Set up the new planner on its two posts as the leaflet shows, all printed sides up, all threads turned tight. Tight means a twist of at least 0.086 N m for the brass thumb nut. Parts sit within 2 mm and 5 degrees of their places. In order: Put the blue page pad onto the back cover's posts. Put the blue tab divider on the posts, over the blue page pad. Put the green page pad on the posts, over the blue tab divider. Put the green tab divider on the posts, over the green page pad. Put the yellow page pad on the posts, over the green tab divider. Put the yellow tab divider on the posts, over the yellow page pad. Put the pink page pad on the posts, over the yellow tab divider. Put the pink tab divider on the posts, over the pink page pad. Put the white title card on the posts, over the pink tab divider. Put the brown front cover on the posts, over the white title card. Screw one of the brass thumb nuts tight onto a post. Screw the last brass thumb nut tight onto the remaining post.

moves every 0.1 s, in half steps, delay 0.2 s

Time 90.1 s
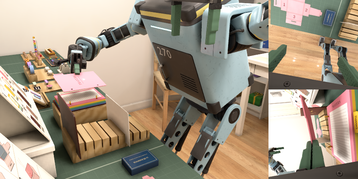C522 R441594497518515403490599514001e468575617 L534532397501600501452499587110e607497385

R498516499
hold
hold
R503500499
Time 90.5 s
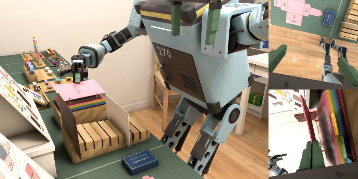C522 R440598497515514402493599513001e469578617 L534532397501600501452499587110e607497385

hold
R500500500
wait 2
R500498500
hold
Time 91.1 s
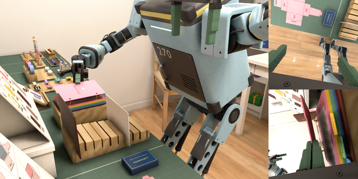C522 R441598497516515402492599513001e469578617 L534532397501600501452499587110e607497385

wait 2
R498502499
R496504498500498500500
R498506499
R498508499
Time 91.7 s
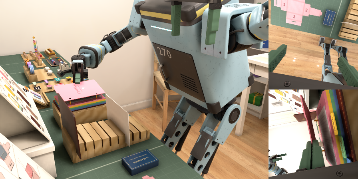C522 R440598497516515402492599513001e469578616 L534532397501600501452499587110e607497385

R499510502
R500510500
R500510500
R500510500
